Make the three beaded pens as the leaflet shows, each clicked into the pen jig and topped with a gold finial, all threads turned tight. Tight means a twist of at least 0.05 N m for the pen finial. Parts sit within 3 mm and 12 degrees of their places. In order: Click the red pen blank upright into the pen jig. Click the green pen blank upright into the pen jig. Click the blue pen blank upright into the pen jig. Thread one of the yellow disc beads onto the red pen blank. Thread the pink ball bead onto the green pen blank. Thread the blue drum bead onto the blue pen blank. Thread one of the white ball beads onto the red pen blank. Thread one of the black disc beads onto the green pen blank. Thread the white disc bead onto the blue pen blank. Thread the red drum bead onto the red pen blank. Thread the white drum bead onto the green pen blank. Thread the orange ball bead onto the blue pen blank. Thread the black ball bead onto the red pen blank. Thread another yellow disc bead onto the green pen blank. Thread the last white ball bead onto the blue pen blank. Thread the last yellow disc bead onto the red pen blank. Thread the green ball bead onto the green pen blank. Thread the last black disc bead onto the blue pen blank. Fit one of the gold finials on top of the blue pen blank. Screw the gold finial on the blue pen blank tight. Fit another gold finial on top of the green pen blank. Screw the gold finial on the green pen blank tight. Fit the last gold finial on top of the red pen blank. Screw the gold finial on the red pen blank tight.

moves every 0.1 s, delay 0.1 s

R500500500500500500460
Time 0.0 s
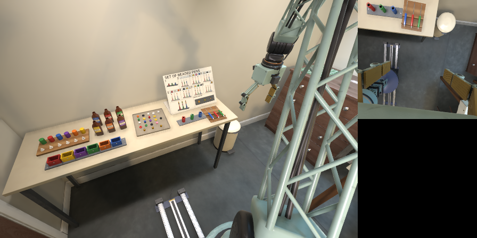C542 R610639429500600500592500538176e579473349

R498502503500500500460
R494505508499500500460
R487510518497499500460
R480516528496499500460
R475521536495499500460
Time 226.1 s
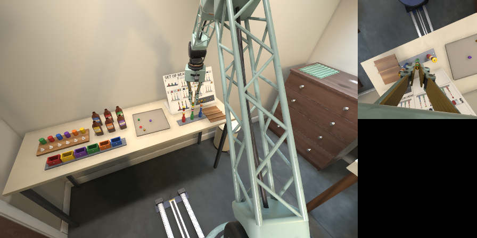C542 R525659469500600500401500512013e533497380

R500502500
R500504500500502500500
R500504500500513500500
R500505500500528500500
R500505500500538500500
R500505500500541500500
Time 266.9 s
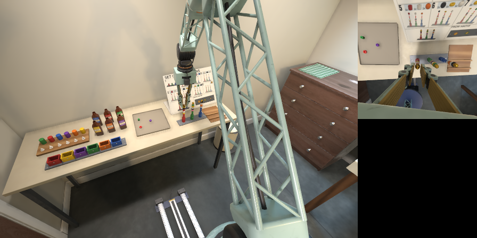C542 R509659462500600500596500529023e524494377

R500500500500460500500
R500500500500460500500
R500500500500460500500
R500500500500459500500
R500500500500459500500
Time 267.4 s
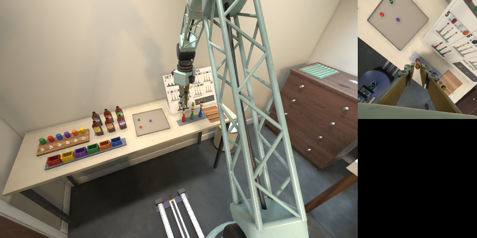C542 R509659462500600500550500587023e524494377

R500500500500460500500
R500500500500460500500
R500500500500460500500
R500500500500460500500
R500500500500460500500
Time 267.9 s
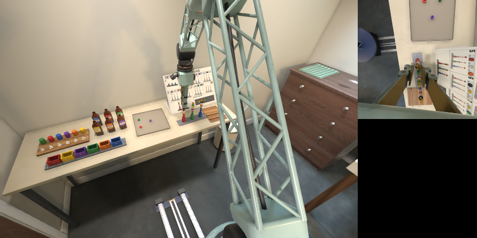C542 R509659462500600500476500597023e524494377

R500500500500459500500
R500500500500459500500
R500500500500460500500
R500500500500460500500
R500500500500462500500
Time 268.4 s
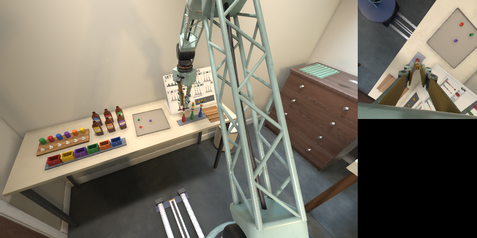C542 R509659462500600500415500553023e523494376

R500500500500467500500
R500500500500475501485
R500500500500487501500
R500500500500497500500
hold
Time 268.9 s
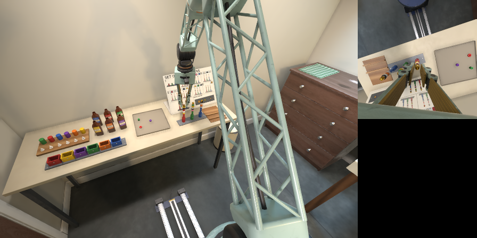C542 R509659462500600500400500503023e524494376

hold
hold
R500501500
R500503500
R500505500500506500500
R500505500500521500500
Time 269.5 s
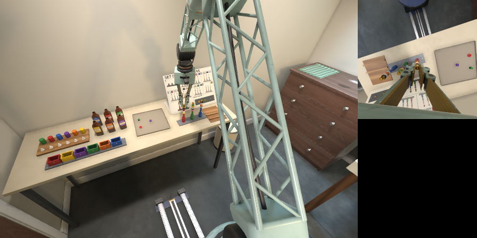C542 R509659462500600500400500504013e524494377

R501505500500534500500
R500505499500539500500
R500505499500540500500
R500505499500541500500
R500505499499542500500
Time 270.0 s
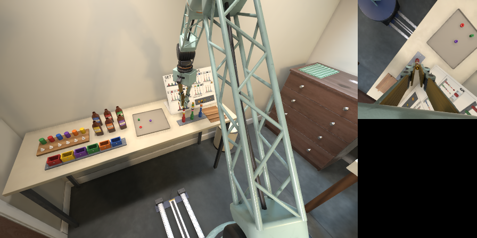C542 R509659462500600501423500563013e524494377

R500505500499542500500
R501505500499541500500
R501505499500541500500
R500505499500541500500
R500505499500541500500
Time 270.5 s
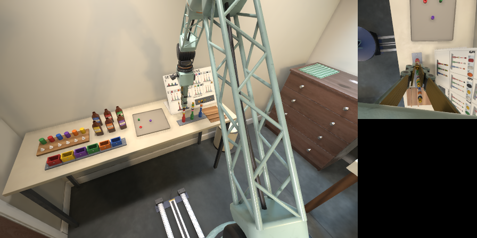C542 R509659462500600501489499599013e524494377

R500505500499541500500
R500505499499541500500
R500505499500541500500
R500505499500541500500
R501505499500541500500
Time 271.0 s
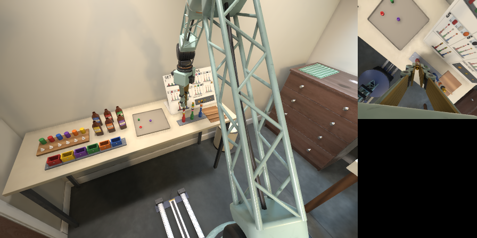C542 R509659462500600501561499579013e523494377

R501505499499541500500
R500505499500541500500
R500505499500541500500
R500505499500541500500
R500505500499541501500
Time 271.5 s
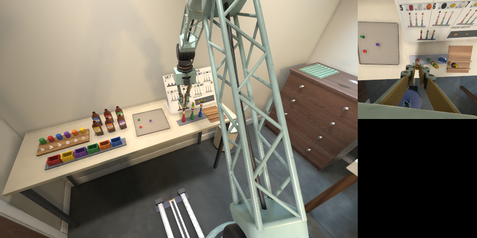C542 R509659462500600501599500515013e523494377

R500505500499541501500
R500505499500541500500
R500505499500541500500
R500505499500541500500
R500505500499541500500
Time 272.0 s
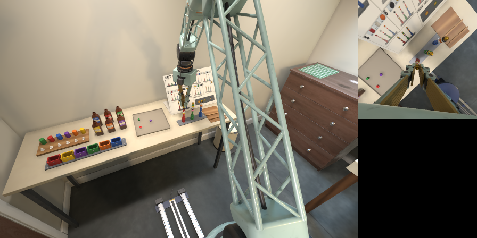C542 R509659462500600500582500443013e524494377

R500505499500541500500
R500505499500541500500
R500505499500541500500
R500505500499541500500
R500505500499542500500
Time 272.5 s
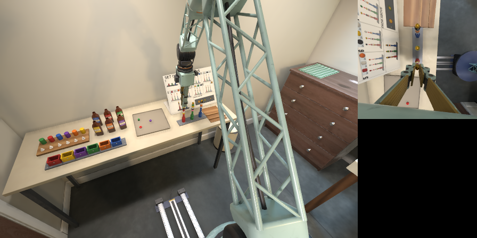C542 R509659462500600501520501402013e524494376

R500505499500541500500
R500505499500541500500
R500505500500541500500
R500505500499541500500
R499505500500541500500
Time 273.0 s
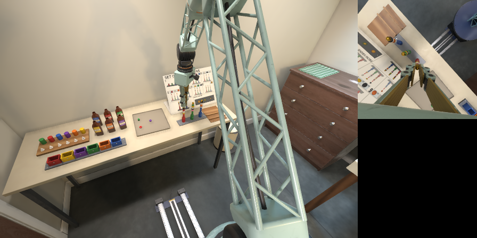C542 R509659462500600500446500416013e524494377

R499505500500539500500
R500505500500535500500
R500505500500527500500
R500505500500514500500
hold
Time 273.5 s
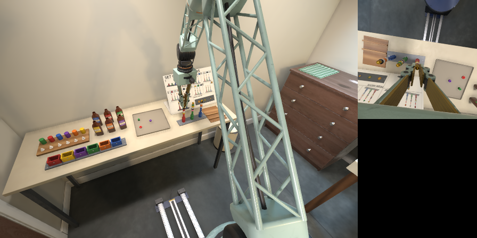C542 R509659462500600500408500461013e524494377

R500505500500501500500
hold
hold
R500500500
hold
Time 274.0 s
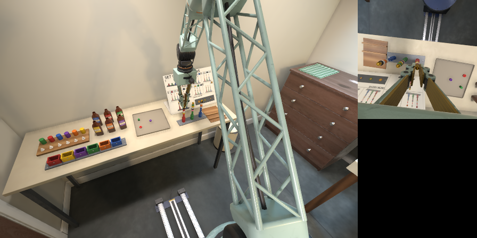C542 R509659462500600500407500463013e524494377

hold
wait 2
R500500500500500500510
R500500500500500500509
hold
hold
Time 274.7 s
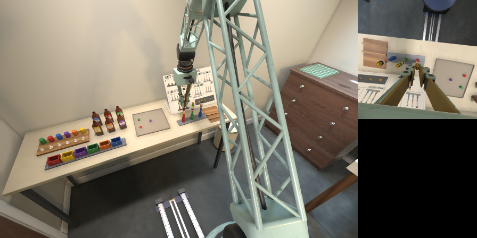C542 R509659462500600500407500463014e524494376

R500500500500499500500
R500500500500487500500
R499500500500473500500
R499500500500464500500
R500500500500460500500
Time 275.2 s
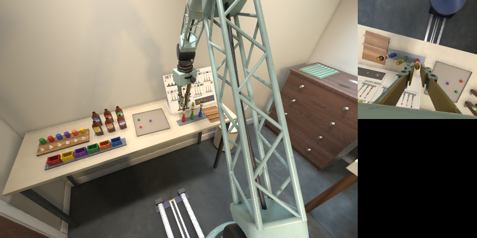C542 R509659462500600500416500445022e524494376

R500500500500459500500
R500500500500460500500
R500500500500460500500
R500500500500459500500
R500500500500459500500
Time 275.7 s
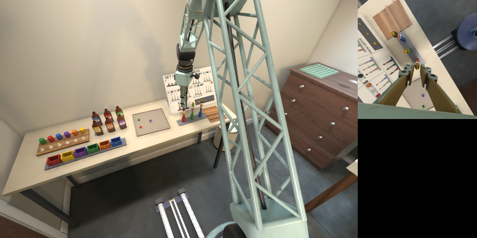C542 R509659462500600500477500403022e524494376

R500500500500460500500
R500500500500460500500
R500500500500460500500
R500500500500460500500
R500500500500459500500
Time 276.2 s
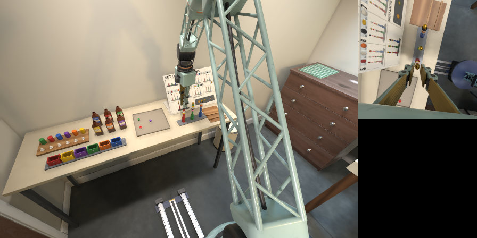C542 R509659462500600500551500414022e524494376

R500500500500459499500
R500500500500460499500
R500501500500460500500
R501501500500460500500
R500500500500460500500
